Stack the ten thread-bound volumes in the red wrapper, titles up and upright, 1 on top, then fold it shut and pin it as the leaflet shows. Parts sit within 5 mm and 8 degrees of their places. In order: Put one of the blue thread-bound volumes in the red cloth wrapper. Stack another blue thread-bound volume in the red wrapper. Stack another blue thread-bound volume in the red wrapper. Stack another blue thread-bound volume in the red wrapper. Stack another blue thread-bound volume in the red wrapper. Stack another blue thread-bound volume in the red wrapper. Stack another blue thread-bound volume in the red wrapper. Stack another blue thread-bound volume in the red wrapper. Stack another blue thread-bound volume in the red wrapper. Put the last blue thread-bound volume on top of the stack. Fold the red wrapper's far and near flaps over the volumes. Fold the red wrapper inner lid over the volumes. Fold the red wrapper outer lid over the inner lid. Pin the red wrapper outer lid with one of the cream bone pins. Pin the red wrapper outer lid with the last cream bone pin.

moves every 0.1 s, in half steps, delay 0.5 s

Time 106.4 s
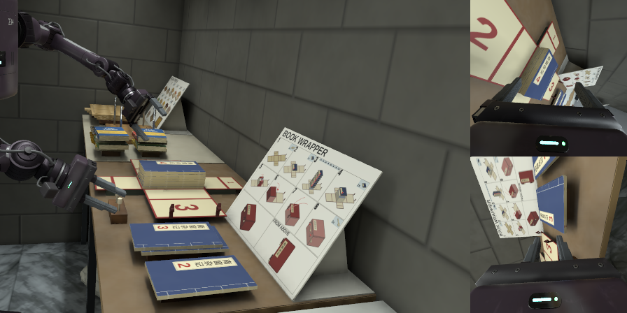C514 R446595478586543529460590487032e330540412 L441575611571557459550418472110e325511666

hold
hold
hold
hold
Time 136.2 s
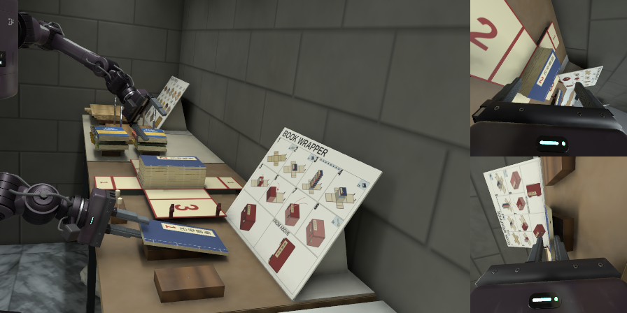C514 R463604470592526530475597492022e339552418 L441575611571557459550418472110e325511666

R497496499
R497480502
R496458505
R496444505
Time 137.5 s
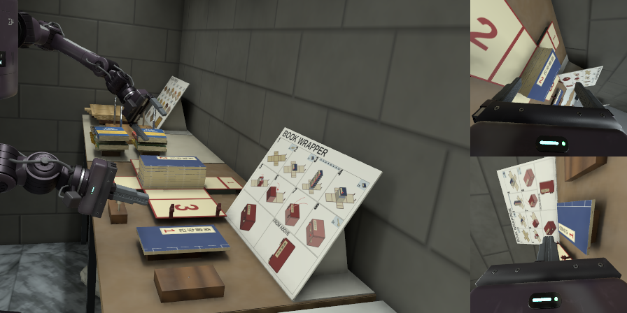C514 R462588472592526530475597492000e339543412 L441575611571557459550418472110e325511666

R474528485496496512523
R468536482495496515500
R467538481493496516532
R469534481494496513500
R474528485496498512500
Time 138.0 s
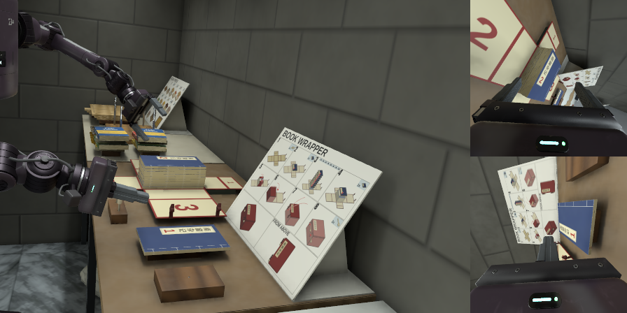C514 R462588472592527530475596492000e339543412 L441575611571557459550418472110e325511666

R485518491
R493504497
hold
hold
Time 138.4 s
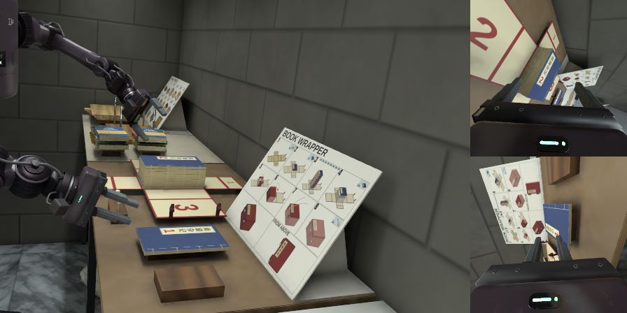C514 R456596468587538532464593487033e339535409 L441575610571557459550418472110e325511666

hold
R508530502
R516558507
R522550510500500500500
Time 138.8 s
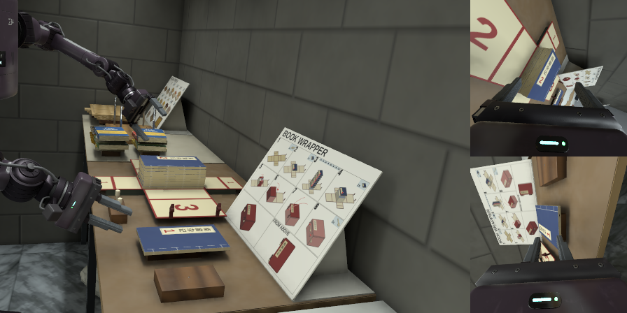C514 R453599467585542532461591485033e339532408 L441575610571557459550418472110e325511666

R526534512
R530518514
R535504514
R527498509
R513498506
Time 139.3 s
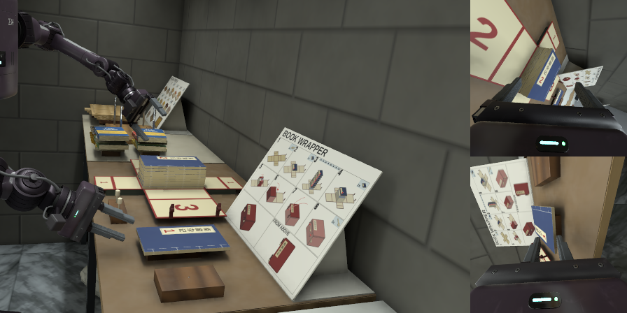C514 R455606467585542531461591485033e338540411 L441575610571557459550418472110e325511666

R504496502
R500490500
R499480498503500493500
R496474498507500484489
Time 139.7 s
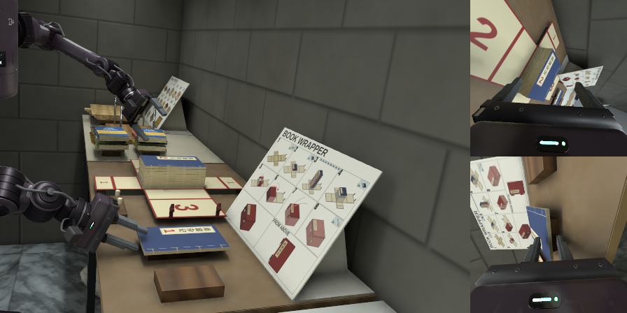C514 R462611470585542531460591485033e342550416 L441575610571557459550418472110e325511666

R496472498508500479500
R497474499509500476500
R497484499
hold
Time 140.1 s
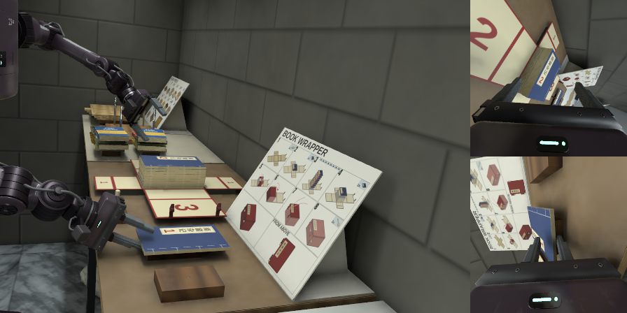C514 R465610471585542531460591485033e343551417 L441575610571557459550418472110e325511666

hold
R499500498502500499478
hold
R497498499
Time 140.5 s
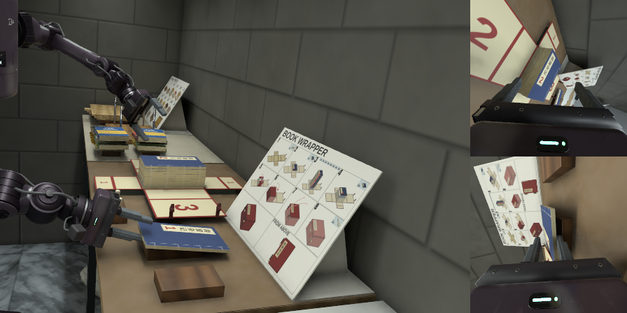C514 R464604471590528534474596490033e340552418 L441575611571557459550418472110e325511666

hold
R497494499
R497478502
R496458505
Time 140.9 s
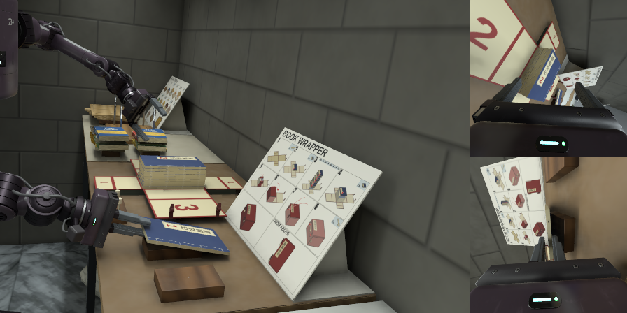C514 R464604471590526534476597491008e340552418 L441575611571557459550418472110e325511666

R497444507
R497438507
R496446505
R498458504
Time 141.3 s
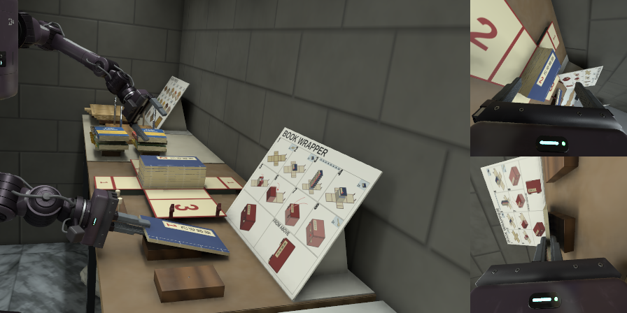C514 R464604471590526534475597491007e340552418 L441575611571557459550418472110e325511666

R497476502
hold
hold
hold
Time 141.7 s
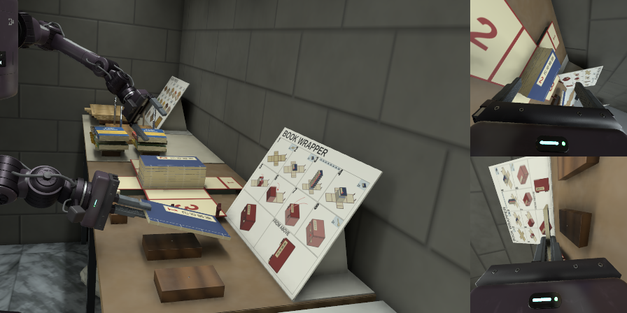C514 R464593472590526534475596491007e339546414 L441575610571557459550418472110e325511666

R493490523
R487482551
R479482577
R474484594
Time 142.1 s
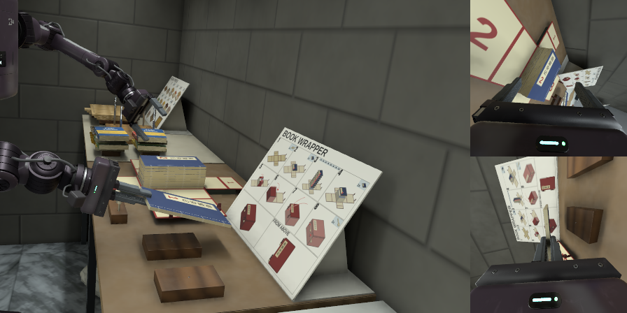C514 R463587473590526534475596491007e340543412 L441575611571557459550418472110e325511666

R472484602
R473484604
R473486604
R475486603
